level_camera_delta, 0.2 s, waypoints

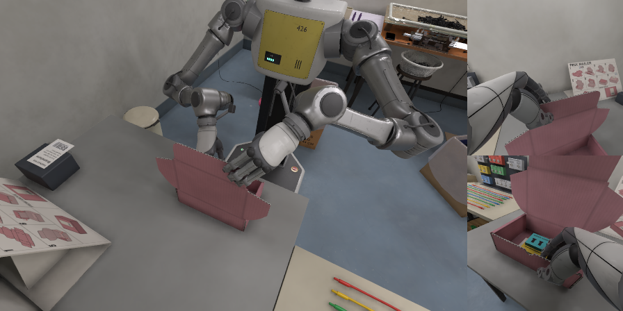R -5 629 516, 39 91 -14, -31 -1 -95, 15, tips 16 36 134, 25 66 135, 6 68 135, -12 67 132. L 26 414 344, -60 80 7, 42 23 88, 17, tips 16 -34 134, 25 -68 136, 6 -67 135, -11 -68 132. Base. Camera 1484, 5 74 67, 100 -6 0

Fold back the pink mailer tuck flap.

R500505500500500500501t500500501i500498501m500497501r500495500 L499501500500500500492t501496500i500506500m500505500r500505500 B500500500
